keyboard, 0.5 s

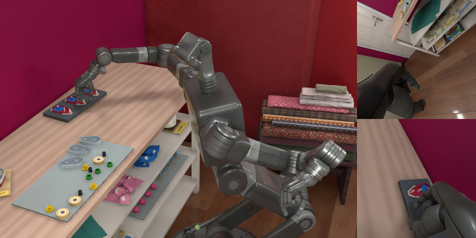R -452 1043 1962, 0 100 0, -96 0 -28, 12, tips 15 28 124, 15 66 125, 6 44 74, -10 41 65, -21 39 59. L 342 1019 1140, -4 91 -41, 100 0 -10, 12, tips 15 -27 124, 16 -65 126, 7 -44 74, -10 -40 66, -21 -39 59. Base. Camera 1941, -1 51 86, 100 1 0

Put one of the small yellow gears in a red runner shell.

R> d25 s117
